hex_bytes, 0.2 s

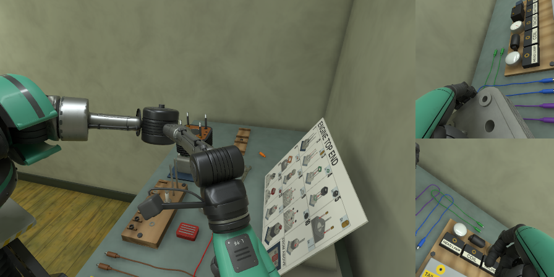R -189 307 -44, -1 100 -1, 94 1 -35, 10, tips 18 29 106, 18 65 108, 7 43 74, -10 40 66, -22 39 59. L 34 399 177, 1 100 0, -35 0 94, 96, tips 15 12 122, 21 -117 116, 4 -117 120, -12 -117 116, -28 -110 99. Base. Camera 582, -1 49 87, 100 1 0

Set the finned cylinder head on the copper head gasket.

800800800800800800E7680080080080080080080080080080080080080080080087D85A76F7E480596000080580D80080680C80880080080080881080E800800800800800800
